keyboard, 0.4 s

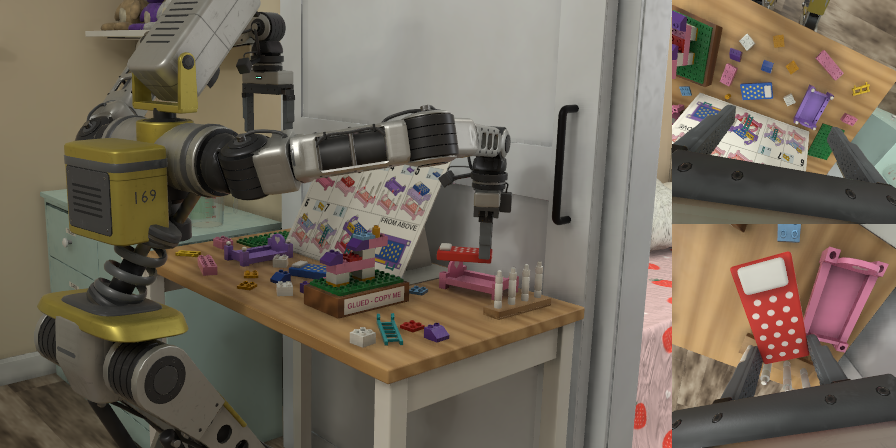R 294 388 1547, -1 100 0, 22 0 97, 54. L -143 175 1743, 0 100 0, -74 0 68, 110. Base. Camera 498, 0 21 98, 100 -1 0

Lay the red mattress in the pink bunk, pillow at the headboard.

R> d31 f6 w53 e22 x10
